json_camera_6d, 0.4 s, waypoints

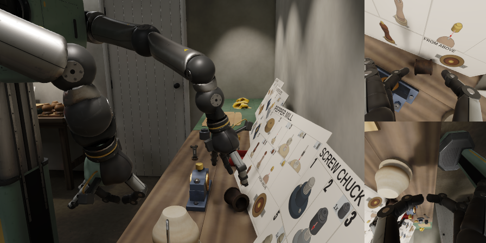R -128 172 632, 12 79 60, -98 -1 20, 4, tips 0 -12 129, 23 102 129, 0 10 131, -23 102 130. L 153 150 842, 35 89 28, 29 18 -94, 68, tips 0 44 145, 23 -101 130, 0 -41 147, -23 -103 129. Base. Camera 435, -4 -98 -21
{"right": {"position": [-0.128, 0.172, 0.632], "rotation": [-0.162, 0.610, -0.776, -0.980, -0.007, 0.199], "gripper": 0.004, "thumb": [0.000, -0.012, 0.129], "index": [0.023, 0.102, 0.129], "middle": [0.000, 0.010, 0.131], "ring": [-0.023, 0.102, 0.130]}, "left": {"position": [0.153, 0.150, 0.842], "rotation": [0.892, -0.409, 0.190, 0.285, 0.184, -0.941], "gripper": 0.068, "thumb": [0.000, 0.044, 0.145], "index": [0.023, -0.101, 0.130], "middle": [0.000, -0.041, 0.147], "ring": [-0.023, -0.103, 0.129]}, "base": [0.000, 0.000, 0.000]}

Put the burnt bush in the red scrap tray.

{"right": {"position": [-0.128, 0.171, 0.632], "rotation": [-0.162, 0.610, -0.776, -0.980, -0.007, 0.199], "gripper": 0.005, "thumb": [0.000, -0.012, 0.129], "index": [0.023, 0.103, 0.129], "middle": [0.000, 0.010, 0.131], "ring": [-0.023, 0.104, 0.128]}, "left": {"position": [0.153, 0.196, 0.856], "rotation": [0.894, -0.409, 0.184, 0.280, 0.187, -0.942], "gripper": 0.068, "thumb": [0.000, 0.045, 0.145], "index": [0.023, -0.103, 0.129], "middle": [0.000, -0.042, 0.147], "ring": [-0.023, -0.103, 0.129]}, "base": [0.000, 0.000, 0.000]}
